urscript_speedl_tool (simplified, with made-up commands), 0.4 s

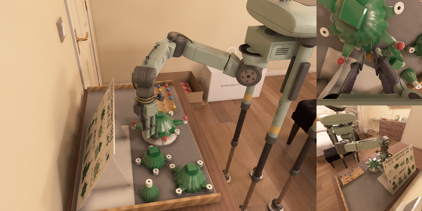R -45 653 730, 0 100 0, 62 0 -78, 27. Base. Camera 756, 0 59 81, 100 0 0

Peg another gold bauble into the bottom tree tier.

speedl(in_tool([0.035, -0.015, -0.093, 0.00, 0.00, -0.07]), a=5)
rq_move(192)
set_base([0.000, 0.000, 0.000])
